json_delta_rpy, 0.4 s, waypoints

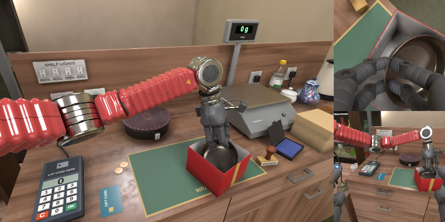R 500 -33 330, -28 95 -17, 96 28 2, 126, tips 18 -74 147, 18 74 147, -18 74 147, -18 -74 147. L 643 439 98, 29 -17 -94, -67 -73 -8, 0, tips 18 7 146, 18 -6 146, -18 -7 145, -18 5 146. Camera 323 79 462, 31 81 -50, 94 -34 4

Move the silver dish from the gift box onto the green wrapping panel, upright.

{"right": {"position": {"x": -0.2, "y": -0.2, "z": 0.1}, "rotation": {"roll": 0.0, "pitch": -0.1, "yaw": 0.0}}, "left": {"position": {"x": 1.1, "y": 1.2, "z": 19.4}, "rotation": {"roll": -1.3, "pitch": 2.4, "yaw": 1.0}, "thumb": {"thumb_x": 0.4, "thumb_y": -30.4, "thumb_z": -21.5}, "index": {"index_x": 0.0, "index_y": 41.7, "index_z": -34.9}, "middle": {"middle_x": 0.0, "middle_y": 43.8, "middle_z": -34.6}, "ring": {"ring_x": 0.0, "ring_y": -41.9, "ring_z": -35.9}}}
